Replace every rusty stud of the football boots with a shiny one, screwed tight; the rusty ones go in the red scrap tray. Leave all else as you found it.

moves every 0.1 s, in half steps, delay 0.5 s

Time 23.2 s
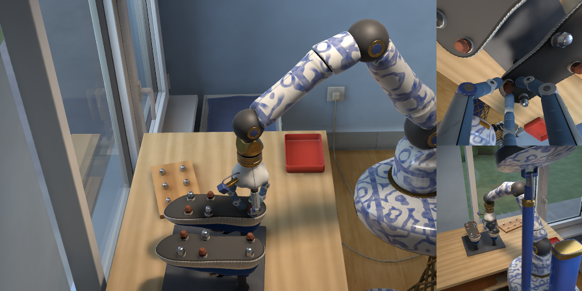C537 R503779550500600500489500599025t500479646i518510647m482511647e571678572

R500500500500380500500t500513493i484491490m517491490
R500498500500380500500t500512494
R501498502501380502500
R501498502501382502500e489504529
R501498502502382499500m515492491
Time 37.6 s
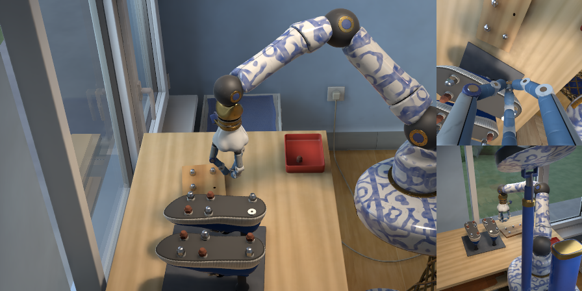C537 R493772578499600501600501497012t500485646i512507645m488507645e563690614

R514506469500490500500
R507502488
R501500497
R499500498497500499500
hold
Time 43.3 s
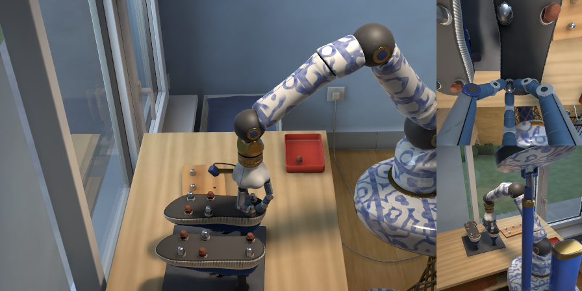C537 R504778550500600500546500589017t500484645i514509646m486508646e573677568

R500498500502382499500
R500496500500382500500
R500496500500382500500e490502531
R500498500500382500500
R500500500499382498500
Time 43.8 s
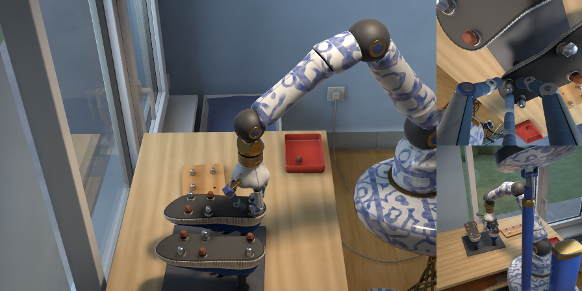C537 R504778550500600500453500588028t500477646i518511646m481512646e572677572

R500500500500382500500
R500500500500382500500
R501500502500382500500
R500500500500382500500
R500500500500382500500
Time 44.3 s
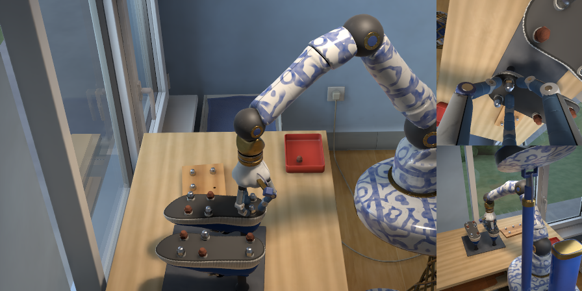C537 R504778550500600500400500498030t500477646i519511646m480512646e570678579

R500498500500382500500
R500500500501382502500
R501500502501380502500
R501502502500382500500
R501504502500382500500e481520535
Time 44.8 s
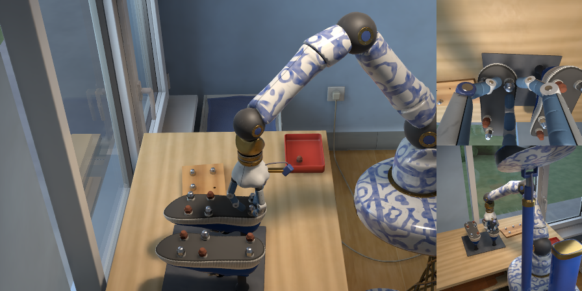C537 R504778550500600500456500410030t500477646i519511646m480512646e567679585

R500506500500382500500t500502500i498499500m501499500
R500506500500382500500t500504500i496498500m503498500
R500504500501388502500t500504500
R500500500501430502500t500504500i496497500m503498500
R500500500500474500500t500504500i496497500m503498500
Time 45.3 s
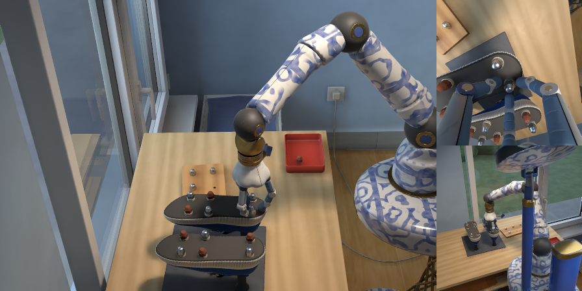C537 R504778550500600500560500420030t500477646i519511646m480512646e564682592

R500500500t500504500m503498500
Rt500504500m503498500
Rt500501500i498499499m501499500
Rt500504498i493496496m506496497
R500500500500526500500t500508496i488493494m510494494
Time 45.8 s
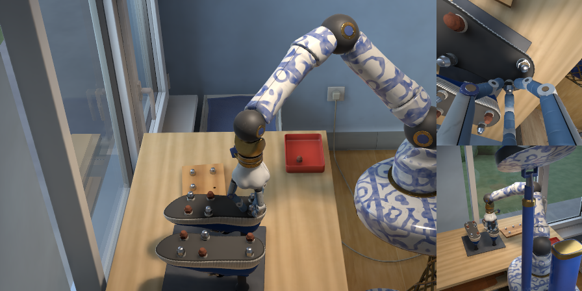C537 R504779550500600501600500493021t500481646i515509646m483510646e560687600

R500500500500572500500t500508496i488493494m511494494
R500498500500606500500i489494494
R500498500500618500500t500508496i488494493m511493494
R500498500500620500500t500509495i486493492m512492493
R500498500500620500500t500510494i484492490m513491491
R499498498500620500500t500511494m514491491e510488475
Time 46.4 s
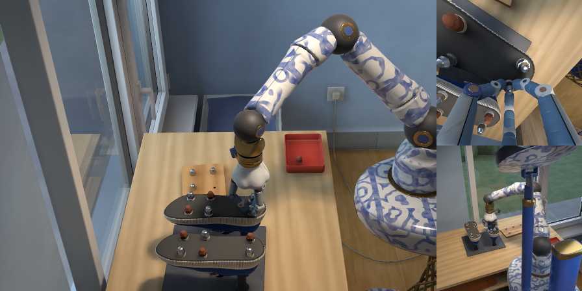C537 R504779550500600501599500486013t500485646i512507646m486508646e560687600

R500498500500618500500
R498498501500618500500
R498498501500618500500
R498498501500618500500
R498498501500618500500
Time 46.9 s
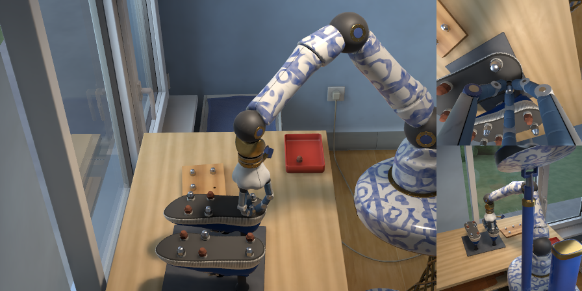C537 R504779550500600500528500404012t500486645i512506646m487508645e565682590

R498498501500618500500
R498498501500618500500
R499498503500618500500
R499498503500620500500
R501498502500620500500
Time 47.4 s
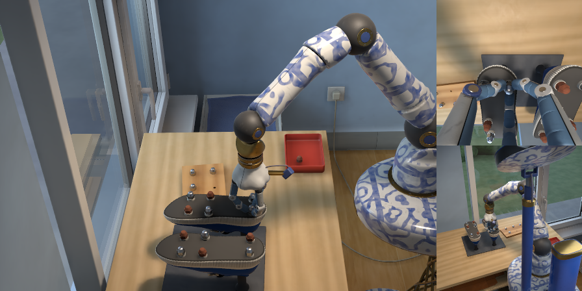C537 R504779550500600501435500424012t500486645i512506646m487508645e567679584

R501498502500618500500
R501498502500618500500
R501498502500620500500e508498483
R501498502500618500500t500506498i492496496m507496497
R501498502500618500500t500499500i499500500m501500500
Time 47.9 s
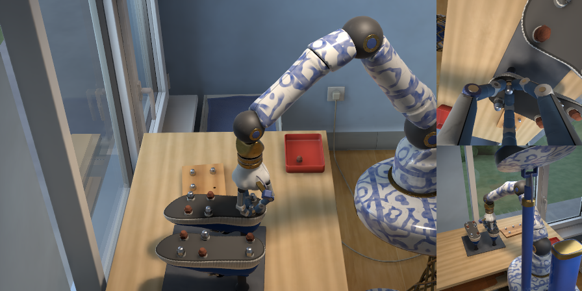C537 R504779550500600500403500523012t500486645i512506646m487507645e569678577

R500498500500618500500i501501500m499501500
R500500500500620500500t500499500i501501500m499501500
R500498500500568500500t500499499i501501499m498500499
R502496499502470499500t500498499i502502499m498500499
R501494502503404501500t500495500i505504500m495502500
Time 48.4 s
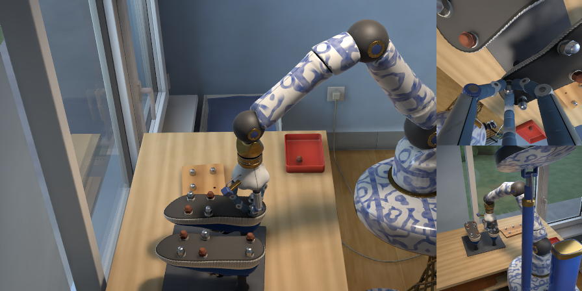C537 R504779550500600500476500597012t500485646i512506646m487507645e571678571

R500494500500380500500t500495501i505504501
R500494500500380500500m497502501
R500498500500380500500t500498501
R500500500500380500500
R500500500500378500500m499500501
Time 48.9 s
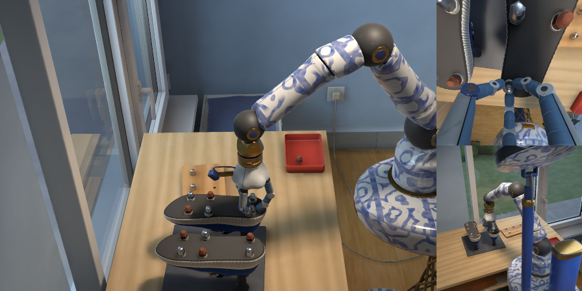C537 R504779550500600500537500593018t500483645i515507646m485509645e573678568

R500498500500378500500e490504531
R500498500500380500500
R501500502500380500500
R500500500500378500500
R500500500500380500500
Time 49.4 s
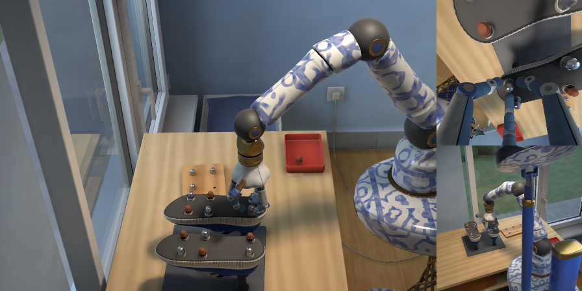C537 R504778550500600500425499566029t500477647i519511646m481511646e571677574

R500500500500380500500
R500500500500380500500
R500500500500380500500
R500498500500380500500
R500498500501380502500
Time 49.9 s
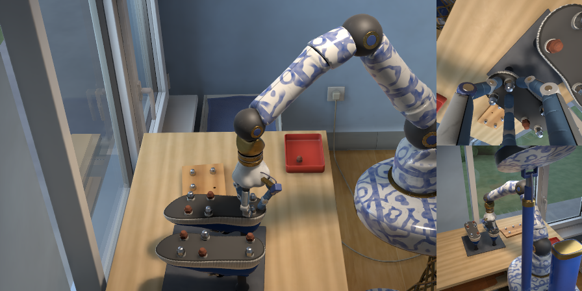C537 R504778550500600500404500472029t500477647i519511646m480511647e569678580

R500500500501380502500
R501502502500378500500e485516534
R501504502500378500500
R500506500500380500500
R502506499501380502500t500505500i496498500m505498500
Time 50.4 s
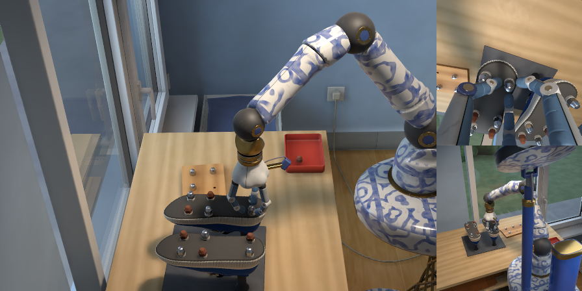C537 R504778550500600500494500400029t500477647i519511646m480511647e566681589

R500504500501378502500
R500500500500406500500t500505500i496498500m505497500
R500500500500454500500t500505500i496497500m505497500
Rt500501499i499499499m502499499
Rt500505498i493496497m507496496
